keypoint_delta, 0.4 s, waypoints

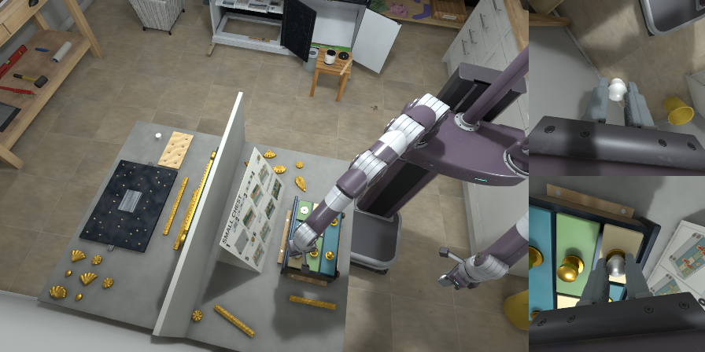R 159 1123 293, 0 100 -2, -98 -1 -22, 26. L 660 1051 190, 0 100 0, 80 0 60, 26. Base. Camera 1255, 2 87 49, 100 -3 0

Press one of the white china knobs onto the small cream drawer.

R500510500477500494526500505 L499501499480499484519499514 B500500500
